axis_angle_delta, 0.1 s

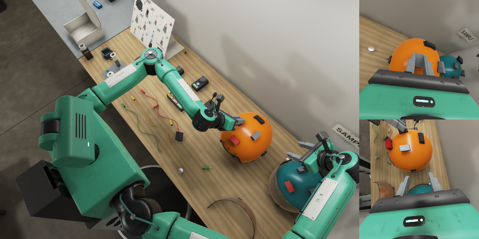R 644 -409 334, 5 64 -76, 100 -1 5, 51. L 604 -165 276, 75 -26 -61, 0 -92 39, 20. Base. Camera 202 -427 1205, 20 42 -89, 78 -62 -12

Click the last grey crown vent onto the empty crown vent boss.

right position: 0.4 -0.1 -0.3; rotation: 0.32 0.94 -0.09 0.2
left position: 0.8 -0.6 -1.9; rotation: 0.27 0.93 -0.26 0.9; gripper: 0.0
base: 0.0 0.0 0.0
